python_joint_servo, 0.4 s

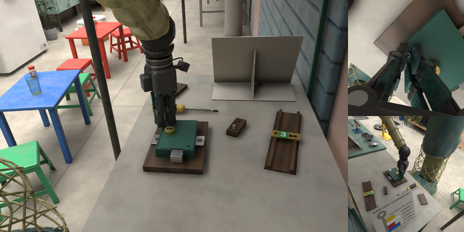R joints 114 25 53 112 -77 -58 -119, 649 -18 861, -1 0 -100, 27 -96 0, 8. Torso joints 612. Camera 638 -699 1276, 4 85 -52, 99 -10 -8
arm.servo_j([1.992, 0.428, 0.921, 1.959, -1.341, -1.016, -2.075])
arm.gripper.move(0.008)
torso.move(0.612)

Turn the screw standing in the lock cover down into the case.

arm.servo_j([2.035, 0.376, 0.862, 1.944, -1.282, -0.959, -1.269])
arm.gripper.move(0.000)
